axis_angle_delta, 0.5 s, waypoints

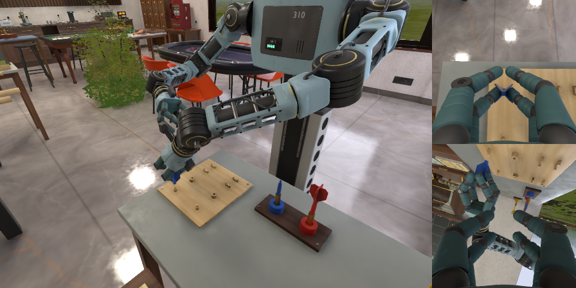R 470 -129 165, 25 90 -36, -94 14 -30, 25, tips 19 -21 131, 19 21 131, -19 21 131, -19 -21 131. L 566 -58 82, 0 -57 -82, -100 0 0, 2, tips 19 9 131, 19 -9 131, -19 -11 132, -19 11 131. Base. Camera 828 403 487, -59 -61 -53, -71 70 -2

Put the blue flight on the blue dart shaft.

right position: 0.0 0.0 0.0; rotation: -1.00 0.01 -0.04 0.1; gripper: 2.5; thumb: 0.0 -0.1 0.0; index: 0.0 0.0 0.0; middle: 0.0 0.0 0.0; ring: 0.0 0.0 0.0
left position: -4.4 7.9 6.8; rotation: 0.10 0.03 0.99 16.5; gripper: 0.4; thumb: 0.0 0.0 0.0; index: 0.0 -0.1 0.0; middle: 0.0 0.3 -0.1; ring: 0.0 -0.2 -0.1
base: 0.0 0.0 0.0
